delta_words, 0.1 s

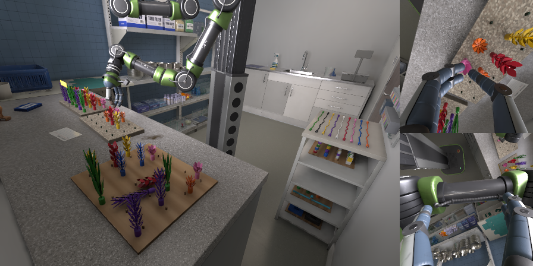R -243 -226 1255, 0 100 0, -91 0 -42, 126, tips 0 -75 146, 12 74 147, -12 74 147. L -404 312 898, -1 100 0, -24 0 -97, 7, tips 0 12 146, 12 -11 147, -12 -12 147. Base. Camera 1324, 3 45 89, 100 -6 0

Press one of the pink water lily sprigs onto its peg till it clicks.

R right 0 L down 2 tipaway 0 close 7t500494500i500506500m500505500 B500500500
